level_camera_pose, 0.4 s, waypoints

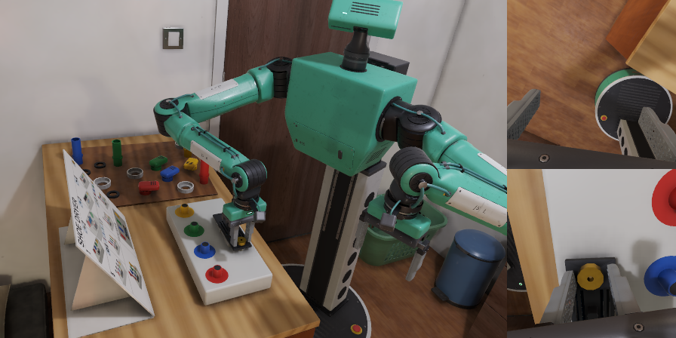R 44 740 909, 0 100 1, -84 0 -54, 35. L 331 553 657, 1 100 0, -71 0 71, 110. Base. Camera 833, 5 49 87, 99 -11 0
R511685477500600501416500446035 L583638414501600500429500571110 B500500500

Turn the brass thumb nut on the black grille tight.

R511685477499600502490502401035
